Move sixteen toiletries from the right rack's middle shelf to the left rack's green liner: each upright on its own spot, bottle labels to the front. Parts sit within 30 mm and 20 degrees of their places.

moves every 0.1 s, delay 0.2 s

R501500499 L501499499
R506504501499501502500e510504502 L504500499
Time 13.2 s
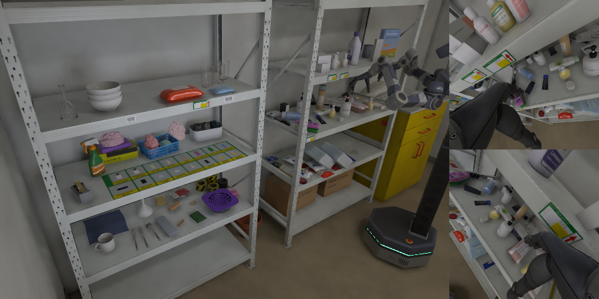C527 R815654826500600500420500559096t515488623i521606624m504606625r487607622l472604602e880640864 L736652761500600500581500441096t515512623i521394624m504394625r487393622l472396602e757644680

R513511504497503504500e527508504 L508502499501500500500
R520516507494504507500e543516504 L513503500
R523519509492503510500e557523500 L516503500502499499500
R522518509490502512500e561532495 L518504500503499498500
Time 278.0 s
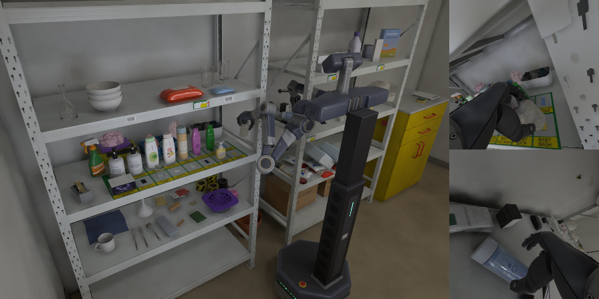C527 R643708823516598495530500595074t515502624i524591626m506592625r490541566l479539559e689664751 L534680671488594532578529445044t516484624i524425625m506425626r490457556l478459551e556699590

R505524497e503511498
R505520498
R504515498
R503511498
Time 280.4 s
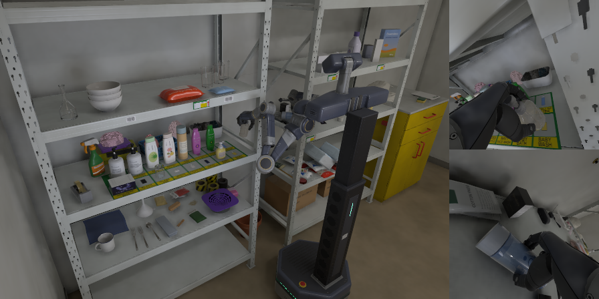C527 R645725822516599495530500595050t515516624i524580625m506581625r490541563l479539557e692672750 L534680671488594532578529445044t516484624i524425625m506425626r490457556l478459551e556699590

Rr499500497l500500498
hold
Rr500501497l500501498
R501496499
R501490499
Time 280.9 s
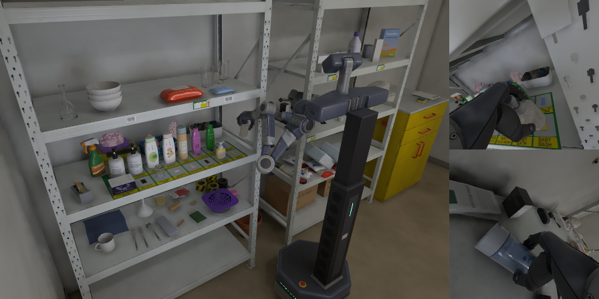C527 R645725822516599495530499595049t515516624i524579625m507580625r490540559l479539554e692672750 L534680671488594532578529445044t516484624i524425625m506425626r490457556l478459551e556699590

R502482498t505547482i497475494r500501498l500501499
R505477496501499502500
R510474491502498505500
R518474483504498508500m498476492r499501499l500501499
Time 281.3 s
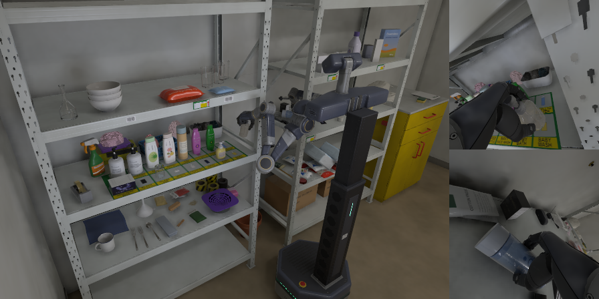C527 R645721822517599495530500595049t515515624i524579625m507580625r490542557l479540552e693670750 L534680672488594531578529445044t516484624i524425625m506425626r490457556l478459551e556699590

R526477475506497509500e552505492
R532480468507496509500e559509485
R534485462507496510500e558514478
R533489457505496509500e553518472
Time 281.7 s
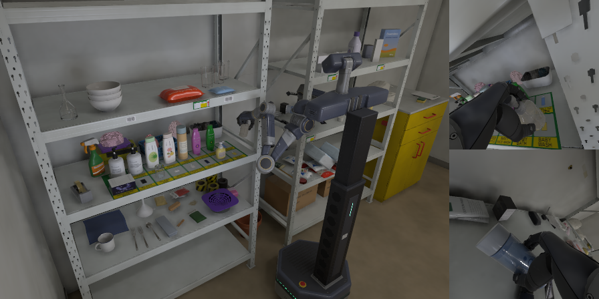C527 R654710814504600504526495597049t515516624i524579625m506580625r490543556l478542551e710671749 L534680671488594532578529445044t516484624i524425625m506425626r490457556l478459551e556699590

R529493454502497508500e545518469
R526496453499497509500e538518467
R524497452497497509500e534517465
R524494452495498509500e529514465
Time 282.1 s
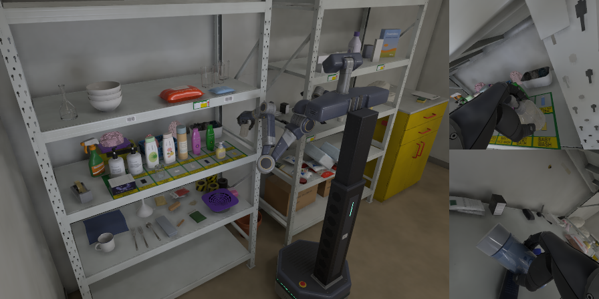C527 R667706795490599511522492597049t515516624i524579625m506580625r490543556l478542551e734678737 L534680671488594532578529445044t516484624i524425625m506425626r490457556l478459551e556699590

R524489454495499508500e526512465
R524482457496499508500e523508466
R524478459496498507500e520504468
R522478462497499505500e517502472
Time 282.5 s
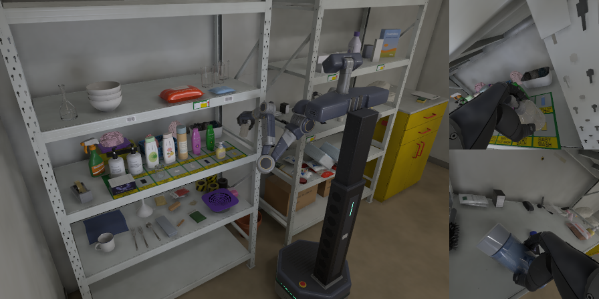C527 R677702775477597505520499598049t515516624i524579625m506580625r490543556l478542551e748685720 L534680672488594531578529445044t516484624i524425625m506425626r490457556l478459551e556699590

R519480468499499503500e513499476
R515484474e510498482
R510489482e506498490
R504494492e504499497
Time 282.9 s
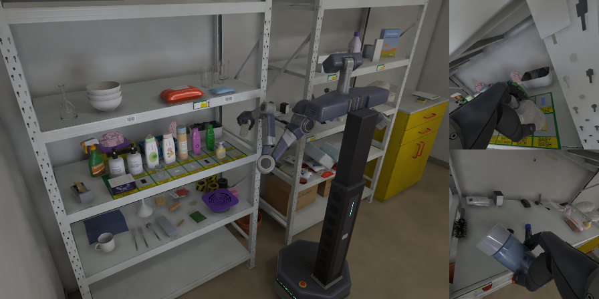C527 R686693760471595503518502598049t515516624i524579625m506580625r490543556l478542551e756687706 L534680671488594532578529445044t516484624i524425625m506425626r490457556l478459551e556699590

Re501499501
hold
hold
L493502491500497499500
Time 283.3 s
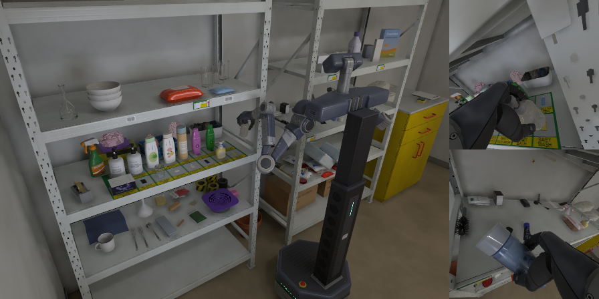C527 R687691757470595503518503598049t515516624i524579625m506580625r490543556l478542551e757686704 L534680672488594531578529445044t516484624i524425625m506425626r490457556l478459551e555699590

L485505483500493499500
L480508478499488498500
L477509476498485497500
L477509477497483497500e502498494
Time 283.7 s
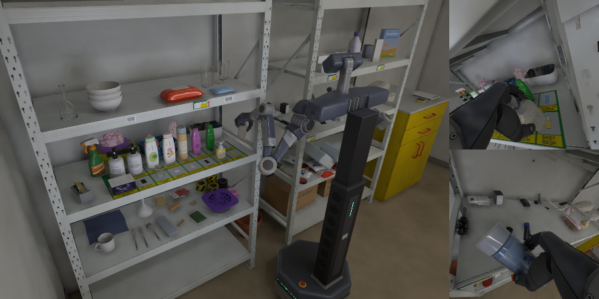C527 R687692757470595503518503598049t515516624i524579625m506580625r490543556l478542551e757686704 L530681667487594530583527451044t516484624i524425625m506425626r490457556l478459551e558701589

L479508480496483498500e497495495
L480508482496483498500e495494498
L479508483496483498500
L477511484497483498500
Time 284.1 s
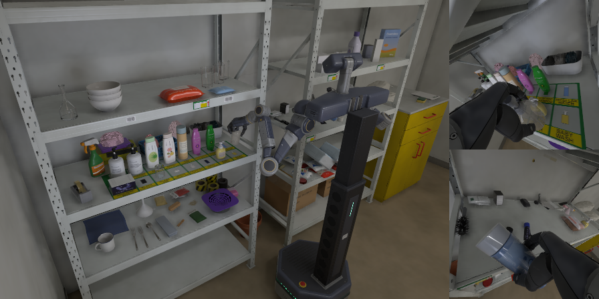C527 R687692757470595503518503598049t515516624i524579625m506580625r490543556l478542551e757686704 L519686658484596522594522472044t516484624i524425625m506425626r490457556l478459551e559701587

L475514486498483498500
L473517488499482498500
L469518489500482499500e498501505
L466519490501483499500e496500505
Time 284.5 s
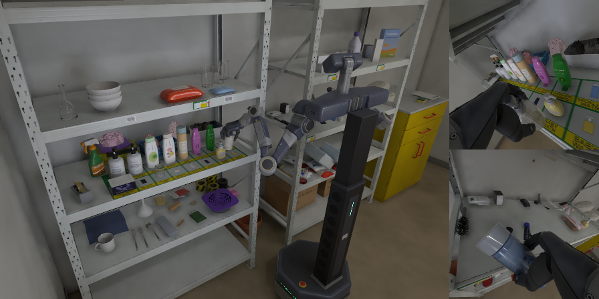C527 R687691757470595503518503598049t515516624i524579625m506580625r490543556l478542551e757686704 L508692651483598514598517497044t516484624i524425625m506425626r490457556l478459551e558700588

L465519490501483498500e494500508
L464518491502482498500e492499510
L463517492502482498500e489496512
L461513492502483498500e485492514
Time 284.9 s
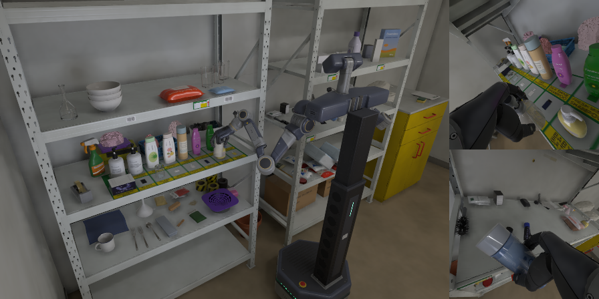C527 R687691757470595503518503598049t515516624i524579625m506580625r490543556l478542551e757686704 L493701647483598510596514524044t516484624i524425625m506425626r490457556l478459551e556701591

L460509492502483498500e482488516
L461506493502483498500e480484518
L461503493502483498500
L463500494502483498500
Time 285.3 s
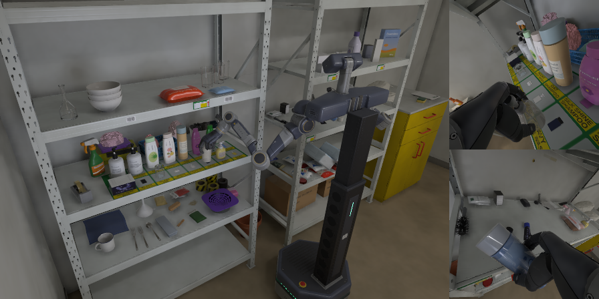C527 R687692757470595503518503598049t515516624i524579625m506580625r490543556l478542551e757686704 L475707644485598508586509549044t516484624i524425625m506425626r490457556l478459551e550697597

L468500495501485498500
L475501496501488498500t505460487i497522494m500521493
L482504497501491499500
L490509498500495500500
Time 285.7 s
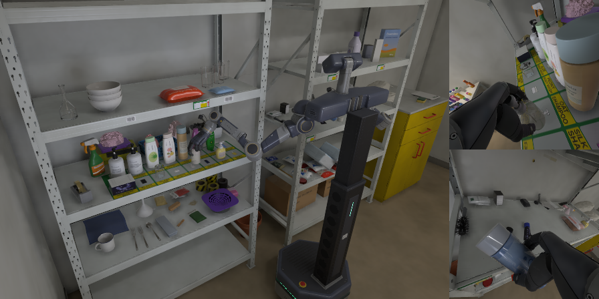C527 R687691757470596503518503598049t515516624i524579625m506580625r490543556l478542551e757686704 L459708642487599507572505569044t516484624i524425625m506425626r490457556l478459551e541689606

L496513499500498500500
L499512499
L500509499
L501504499
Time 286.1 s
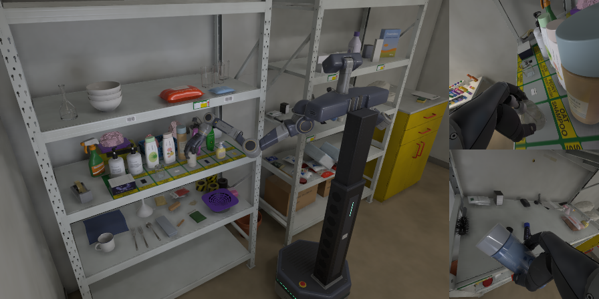C527 R687691757470595503518503598049t515516624i524579625m506580625r490543556l478542551e757686704 L455713641488599506567504574044t517485624i524425625m507425626r490457556l478459551e539686611

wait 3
L501501499t502460487m499520493
L501503499
hold
hold
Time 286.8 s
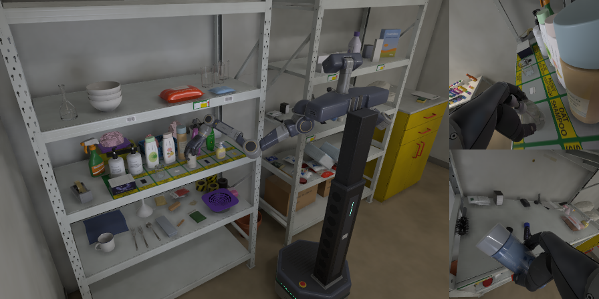C527 R687692757470595503518503598049t515516624i524579625m506580625r490543556l478542551e757686704 L455715641487599506568504574044t517485624i524425625m507425626r490457556l478459551e540688611

hold
L500500499500500500500
hold
hold
hold
L501499499
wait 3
Lt502461488i497521494m499519493
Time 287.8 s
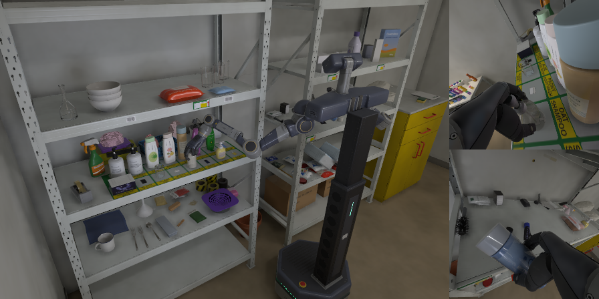C527 R687692757470595503518503598049t515516624i524579625m506580625r490543556l478542551e757686704 L455715642487599506567504574044t517485624i524425625m507425626r490457556l478459551e540688611

Lt500481497i498510498m500510498
Lt500501500i501500500m501500500
Lt500501500i500498500m500498500
Lt501502500i500497500m500497500
Lt500502500i500496500m500496500
Lt500507499i500492500m500492499r500501502l500501502
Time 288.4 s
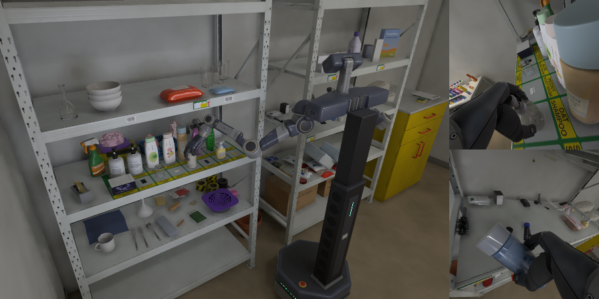C527 R687691757470596503518503598049t515516624i524579625m506580625r490543556l478542551e757686704 L455715642487599506567504574049t516487624i524423625m507423626r490457556l478459551e540688611

Lt499511499i500487500m500487499r500503504l500501503
Lt499508500i500490500m500490500r500502506l501503504
Li500495500r500501504l501501505
hold
